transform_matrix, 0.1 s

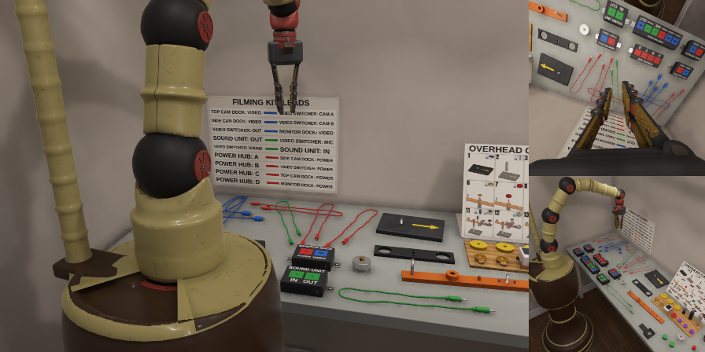R 636 28 1249, 1 0 -100, -50 86 0, 21. Base. Camera -564 -446 1489, 86 40 -33, 41 -91 -4
matrix: -0.864 -0.504 0.005 0.636 -0.504 0.864 -0.002 0.028 -0.003 -0.004 -1.000 1.249; gripper: 0.021
base: 0.000 0.000 0.000

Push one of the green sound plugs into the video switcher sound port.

matrix: -0.864 -0.504 0.005 0.636 -0.504 0.864 -0.002 0.028 -0.003 -0.004 -1.000 1.229
